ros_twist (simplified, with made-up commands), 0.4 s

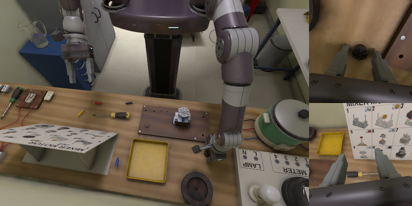R 423 -243 301, 76 14 -64, 18 -98 0, 58. L 561 282 26, 1 -1 -100, -99 -15 0, 50. Base. Camera 739 89 738, -49 -10 -87, -14 99 -4

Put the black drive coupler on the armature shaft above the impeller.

right_twist: {linear: {x: 0.000, y: 0.000, z: 0.000}, angular: {x: 0.00, y: 0.00, z: 0.00}}
right_gripper: {position: 0.058}
left_twist: {linear: {x: 0.000, y: 0.000, z: -0.002}, angular: {x: 0.00, y: 0.01, z: 0.00}}
left_gripper: {position: 0.000}
cmd_vel: {linear: {x: 0.000, y: 0.000}, angular: {z: 0.000}}
